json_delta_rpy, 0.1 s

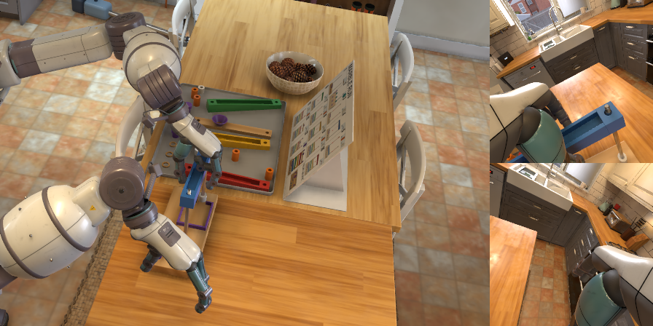R 777 -553 288, 0 0 -100, 87 -50 0, 119, tips 21 -14 152, 30 130 154, 6 130 155. L 793 -198 242, -2 -14 -99, -99 12 0, 28, tips 21 -24 153, 22 -92 155, 8 -54 93. Base. Camera 816 -1385 1345, 6 75 -65, 99 3 12

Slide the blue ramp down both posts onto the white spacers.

{"left": {"position": {"x": 1.0, "y": 7.6, "z": -0.7}, "rotation": {"roll": 1.4, "pitch": -0.1, "yaw": 0.0}}}
